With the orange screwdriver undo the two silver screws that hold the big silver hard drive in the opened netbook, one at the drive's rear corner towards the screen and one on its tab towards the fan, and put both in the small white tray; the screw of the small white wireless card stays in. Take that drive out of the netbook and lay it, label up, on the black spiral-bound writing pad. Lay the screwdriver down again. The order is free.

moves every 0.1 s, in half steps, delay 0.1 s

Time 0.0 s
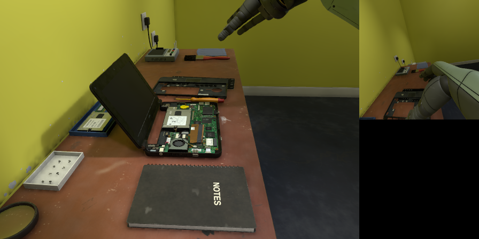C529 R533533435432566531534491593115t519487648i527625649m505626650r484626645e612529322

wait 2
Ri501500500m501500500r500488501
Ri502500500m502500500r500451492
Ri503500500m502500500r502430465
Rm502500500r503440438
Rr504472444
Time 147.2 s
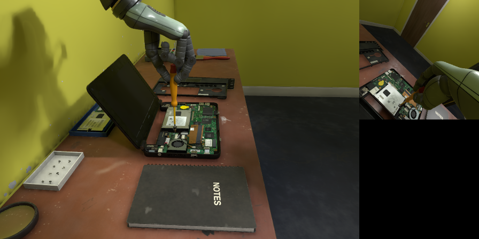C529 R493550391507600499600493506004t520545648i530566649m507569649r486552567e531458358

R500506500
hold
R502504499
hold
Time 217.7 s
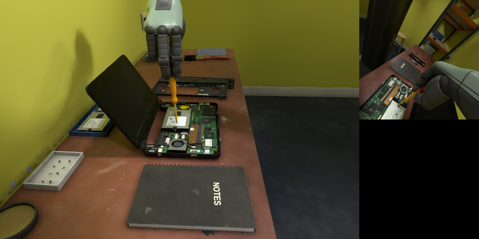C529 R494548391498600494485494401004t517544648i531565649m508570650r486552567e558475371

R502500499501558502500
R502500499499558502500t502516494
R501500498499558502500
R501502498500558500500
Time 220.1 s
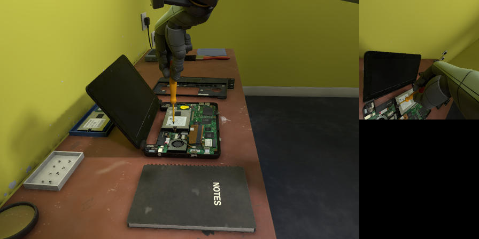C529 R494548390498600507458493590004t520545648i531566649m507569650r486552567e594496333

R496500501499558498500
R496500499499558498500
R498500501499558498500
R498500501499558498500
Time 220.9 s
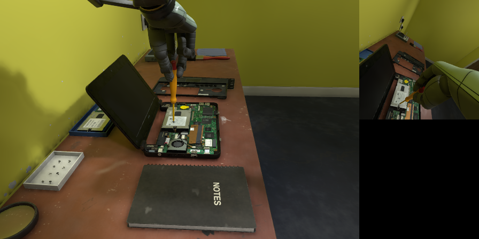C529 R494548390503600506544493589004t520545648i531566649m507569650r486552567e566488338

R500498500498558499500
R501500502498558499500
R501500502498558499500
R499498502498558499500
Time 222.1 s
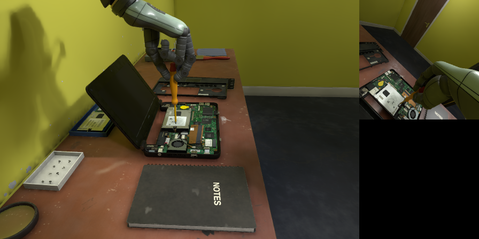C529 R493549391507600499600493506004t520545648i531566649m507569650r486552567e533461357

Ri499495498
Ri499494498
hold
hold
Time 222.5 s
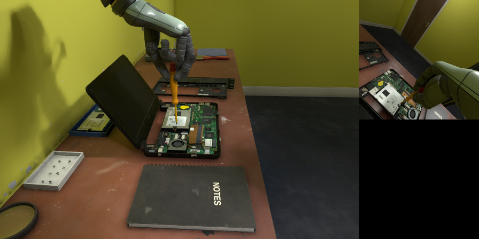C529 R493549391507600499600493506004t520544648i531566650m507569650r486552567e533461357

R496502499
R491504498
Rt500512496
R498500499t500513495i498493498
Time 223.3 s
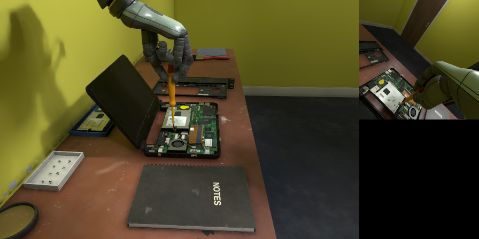C529 R492550390507600499600494506004t520545648i531566650m507569650r486552567e530457357

R505500505t500511496i499494497
hold
R502500501
hold
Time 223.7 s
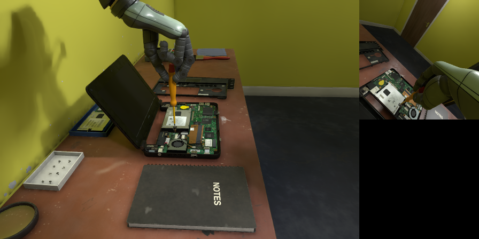C529 R493550391507600499600493506004t520544648i531566649m507568649r486552567e531458357

hold
hold
R501500498
R501500496
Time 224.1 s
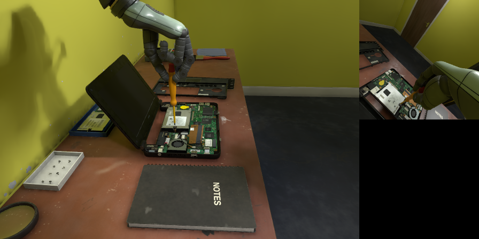C529 R493550391507600499600494506004t520544648i531566649m507568649r486552567e531458358

hold
hold
R500500500
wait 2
R500504500
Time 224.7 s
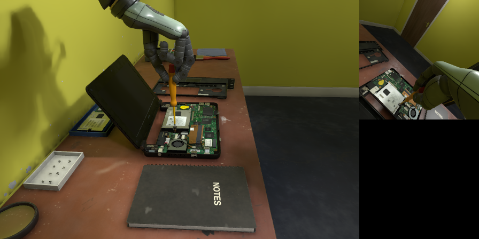C529 R493550390507600499600494506004t520544648i531566649m507568649r486552567e531459357

R502506499
hold
R502504499t500513496
Rt500515495i498494498m500492496
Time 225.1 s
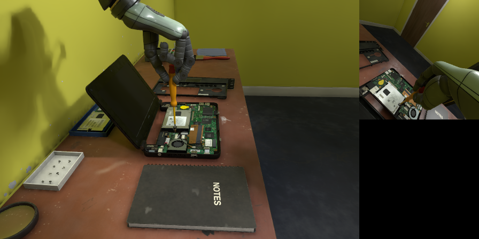C529 R493550390507600499600494506004t520544648i531566649m507568649r486552567e531458357

Rt500516495i498493498m500491496
Rt500517494
Ri498492497m500490495
hold
R500504500500490500500
R500506500500476500500
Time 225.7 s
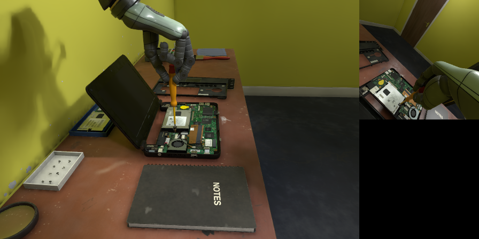C529 R493550391507600499600494507003t520545648i531566650m507568649r486552567e531458358

R501506498500464500500
R503506495500456500500
R503504495500450500500
R503504495500446500500
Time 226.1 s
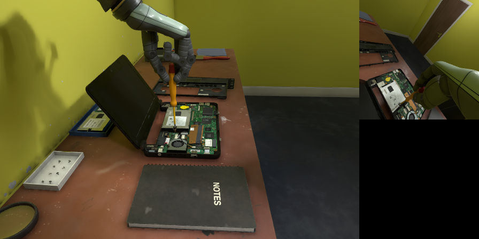C529 R493550390507600500594493534003t520545648i531566650m507568649r486552567e538468351

R503506497502446499500
R503504497502446499500
R505504497500446500500
R505504497500446500500
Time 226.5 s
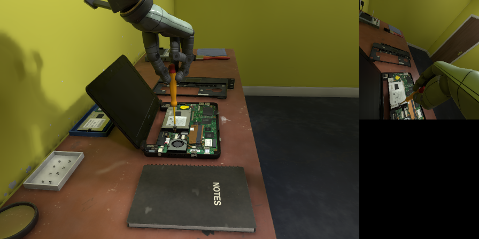C529 R493550390506600503572493569003t520545648i531566650m507568649r486552567e551479344

R503504497502444499500
R503504497502444501500
R503504497501446502500
R506504498500446500500
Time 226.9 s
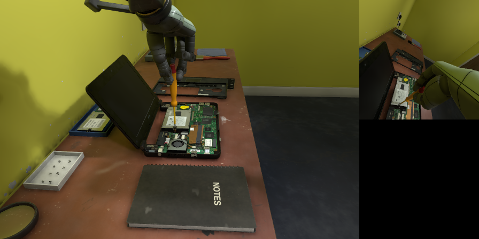C529 R493550390504600506539493592003t520545648i531566650m507568649r486552567e565488338

R506504498500446500500
R504504499500446500500
R504504499500446500500
R504504501501446502500
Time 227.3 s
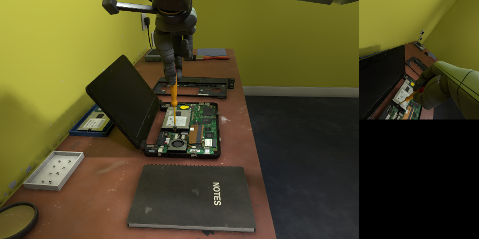C529 R494550389502600507499493600003t520545648i531566650m507568649r486552567e579493336

R504504501501446502500
R506504498500446500500
R506504500500446500500
R504506501501444502500
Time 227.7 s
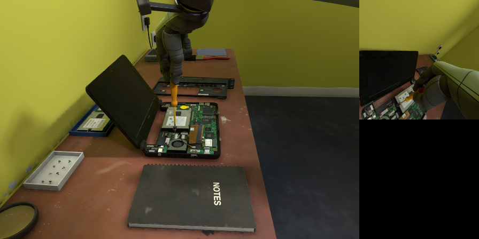C529 R495550390500600507460493591003t520545648i531566650m507568649r486552567e592496334

R504506501499446502500
R504506501498448501500
R504506501500450500500
R502506501500452500500
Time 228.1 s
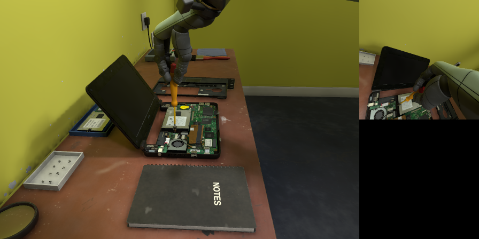C529 R495550390496600506427493568003t520545648i531566650m507568649r486552567e599497332

R502506501500452500500
R502506501498452501500
R503504503498454501500
R503504503500452500500m500491496
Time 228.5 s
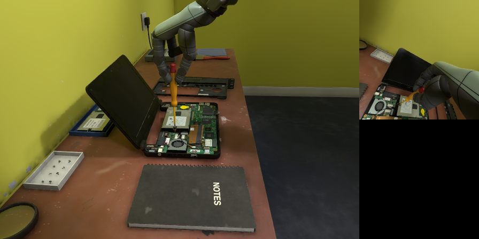C529 R495550390494600505408493538003t520545648i531566650m507568649r486552567e600497333

R502506501499448498500
R502504501498446499500
R501504502498446501500
R501504504498446501500
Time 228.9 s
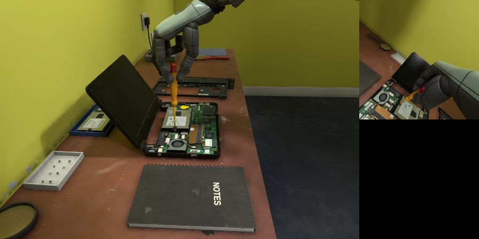C529 R495550391493600502400493501003t520545648i531566650m507568649r486552567e596496338

R501504504499446498500
R499504502499446498500
R499504502498446499500
R501504502498446499500
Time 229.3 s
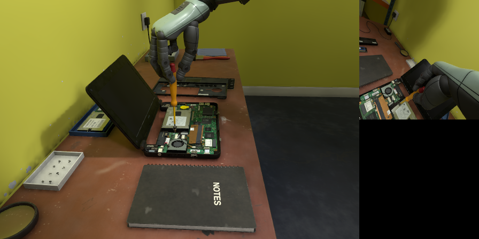C529 R495550391492600500408493461003t520545648i531566650m507568649r486552567e588494347

R501504502499446498500
R499504502499446498500
R498504501499444498500
R498504501499444498500
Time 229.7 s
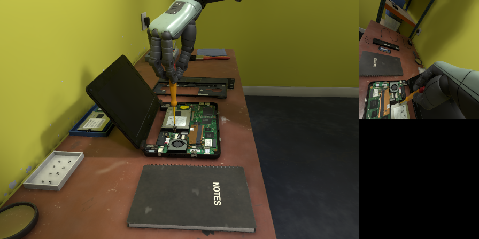C529 R495550392493600497431493428003t520545648i531566650m507568649r486552567e578489357

R498504501499446498500
R498504501499446498500
R498504501499446498500
R498504501499446498500
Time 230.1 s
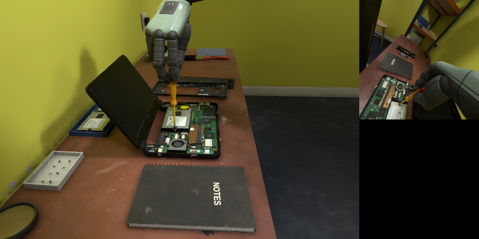C529 R494550392495600495465493406003t520545648i531566650m507568649r486552567e566481367

R498504499499446498500
R498504501499446498500
R499504498499446498500
R499504498500456500500
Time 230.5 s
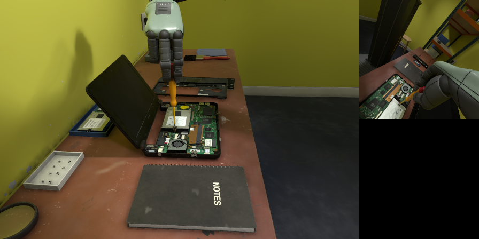C529 R494550392498600493505493400003t520545648i531566650m507568649r486552567e553469374

R499504498500468500500
R501502498501484498500
hold
R502504499500498500500
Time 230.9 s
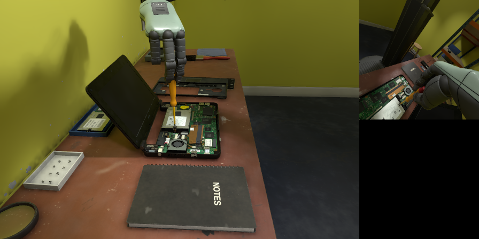C529 R494550392500600493524493403003t520545648i531566650m507568649r486552567e544460377

hold
hold
R501498498
R501492498
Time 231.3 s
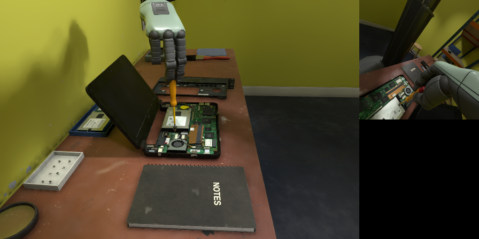C529 R494550392499600493524493403003t520545648i531566650m507568649r486552567e544460377

R500492500502506499500
R500492500500514500500
R502496499500526500500
R502496501500538500500
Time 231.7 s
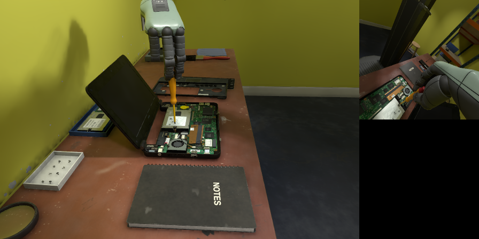C529 R494549392499600493517493402004t520545648i531566650m507569649r486552567e547464376

R504498501500548500500
R504500499498554501500
R505502497498558501500
R506502498501558502500
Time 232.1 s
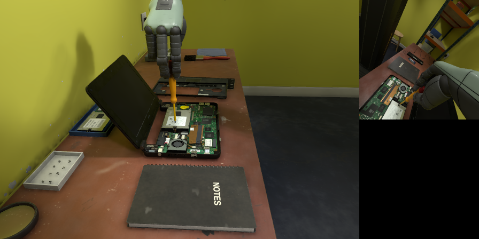C529 R494548392497600494479493402004t520545648i531566650m507569649r486552567e558475371

R504500499501558502500
R503500497500558500500
R503502497500558500500
R501502498501558502500
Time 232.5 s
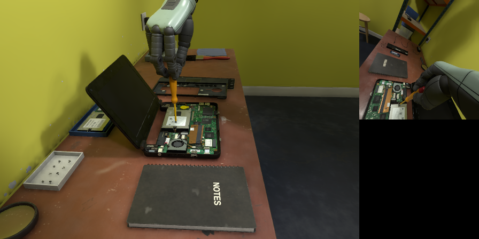C529 R495548392495600496439494421004t520545648i531566650m507569649r486552567e572485363

R501500498501558502500
R503500497501558502500
R503502497501558502500
R501502496502556499500
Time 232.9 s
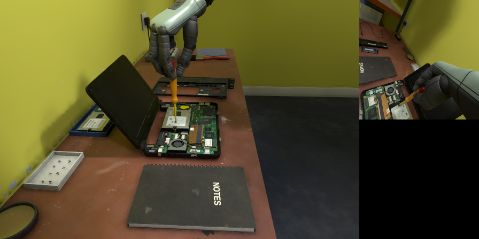C529 R495548391493600498411493456004t520545648i531566650m507569649r486552567e584492352

R501502496502556499500
R499500496501558502500
R499502496502558501500
R499502496502556499500
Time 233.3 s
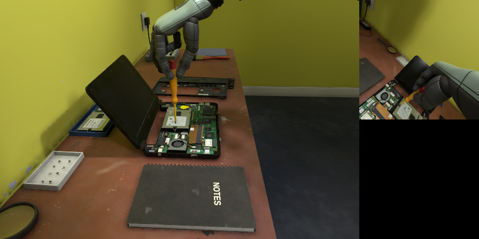C529 R495548391493600501400493498004t520545648i531566650m507569649r486552567e594496341

R499502496502552499500
R499500498502548499500
R499500498502548499500
R499502498502548499500
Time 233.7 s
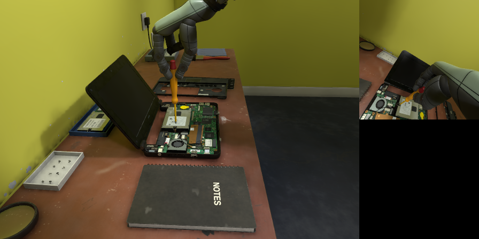C529 R495548390494600504407493537004t520545648i531566650m507569649r486552567e599497334

R499502496500548500500
R497500497500548500500
R498500499502548499500
R498500499502550499500
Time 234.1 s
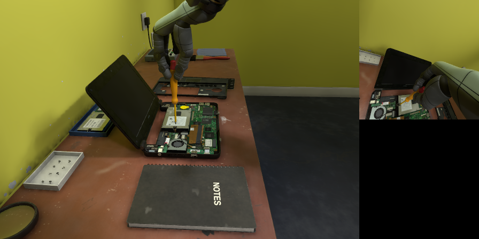C529 R495548390496600506427493568004t520545648i531566650m507569649r486552567e600497332

R498502499500554500500
R496500499500556500500t499516494i498491497
R496500499499558498500
R496500499499558498500
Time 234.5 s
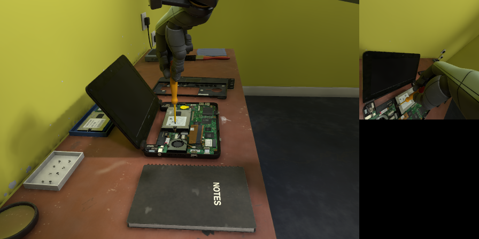C529 R495548390498600507461493592003t520545648i531566650m507569649r486552567e595496333

R496500499499558498500
R496500499499558498500
R496500499499558498500
R498500499499558498500
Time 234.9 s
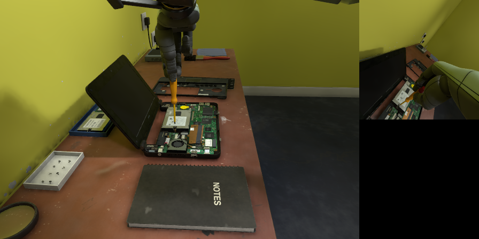C529 R494548389501600507504493600003t519545648i531566650m507569649r486552567e582494335

R496500501498558499500
R496500501498560499500
R498500501498560499500
R498500501498558499500
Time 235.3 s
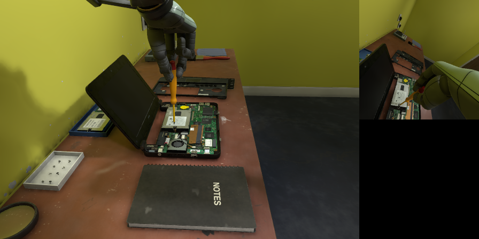C529 R493548390503600506548493588003t519545648i531566650m507569649r486552567e566489338

R496500501498558499500
R497498503498558499500
R499498504498558499500
R499498504498558499500
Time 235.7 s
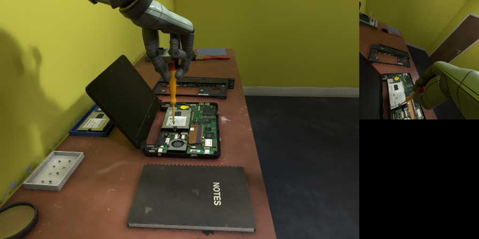C529 R493548390506600504581493559003t519545648i531566650m507569649r486552567e551480343

R499498502498558499500
R499498502498554499500
R501500504498546501500
R501502502498534501500
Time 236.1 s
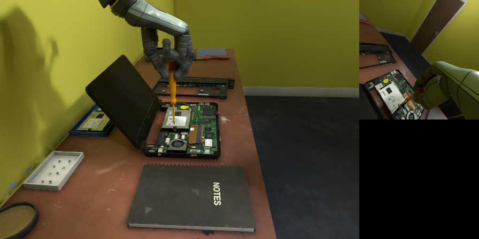C529 R493548390507600501598493520003t519545648i531566650m507569649r486552567e537467352

R501502502498522501500
R498500501498512501500
hold
R500500500
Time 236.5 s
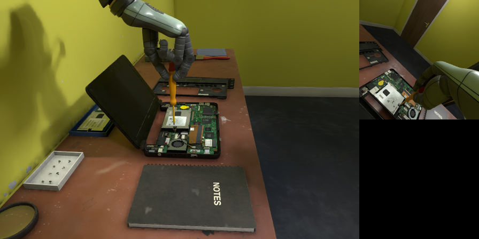C529 R493549390507600499600493506003t519545648i531566650m507569649r486552567e531459357

hold
hold
hold
R502502501
R505504503t501517494i497491496
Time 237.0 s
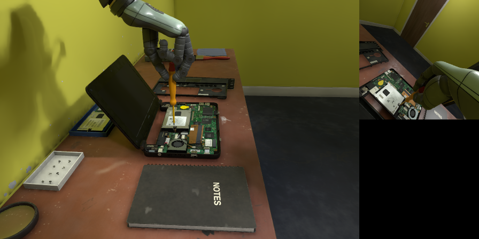C529 R493549391507600498600493506003t519545648i531566650m507569649r486552567e531458357

hold
hold
R500500500m500492496
Rt500511497i499494498m501494498
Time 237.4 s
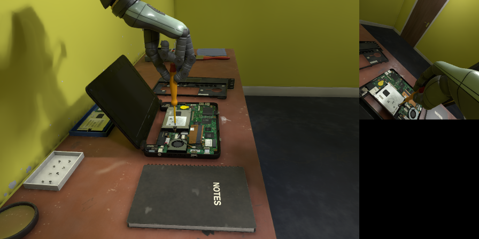C529 R493550391507600498600493506004t519545648i530566650m507569649r486552567e532459358

hold
Rm500493497
hold
hold
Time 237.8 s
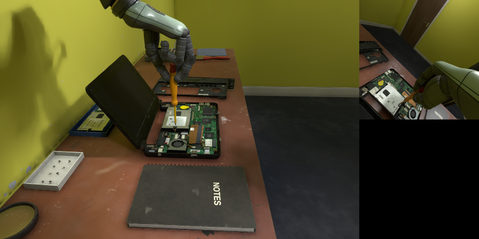C529 R493550391507600498600493506004t519544648i531566650m508570650r486552567e532459358

R499500496
R497498495
R497498495
hold
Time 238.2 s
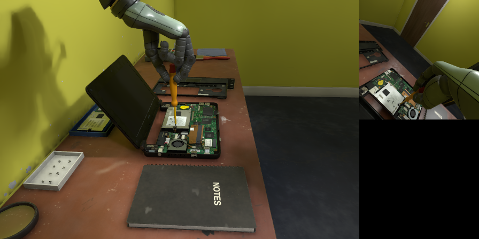C529 R493550390507600498600493506004t519544648i531566650m508569650r486552567e531458357

hold
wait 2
R501500502
R499500504
hold
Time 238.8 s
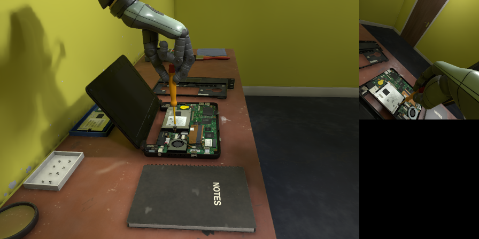C529 R493550390507600498600493506004t519544648i531566650m508569650r486552567e531458357

hold
hold
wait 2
R502504499t501512496
R502508499
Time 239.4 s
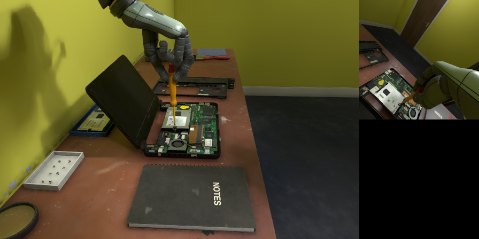C529 R493550391507600498600493506004t519544648i531566650m508569650r486552567e530457358

hold
Rt501513495i498493497m500492496
Rt502515495i498492497m500491496
Rt502517494i498491497m500490496
Ri498492497
hold
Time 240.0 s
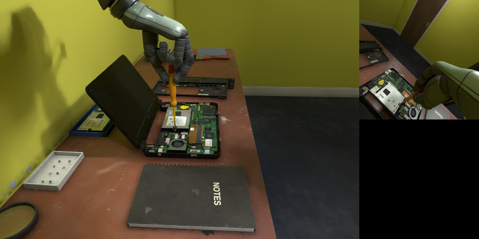C529 R493550391507600499600493506004t520545648i531566650m508569650r486552567e529456358

hold
R500500500
R500496500
hold
Rt501511496i498495498m500493497
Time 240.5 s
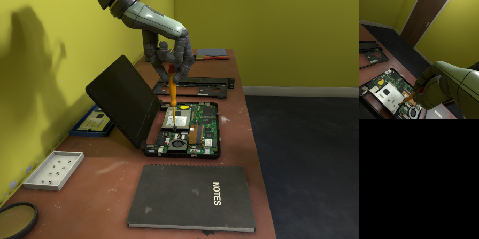C529 R493550390507600498600493506004t520545648i531566650m508569650r486552567e530457358

hold
hold
hold
hold
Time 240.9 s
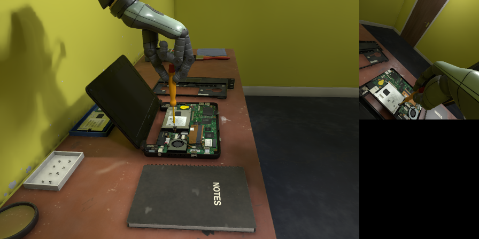C529 R493550390507600498600493506004t520544648i531566650m508569650r486552567e530457358

hold
R502500499
R504500499
R504500499
hold
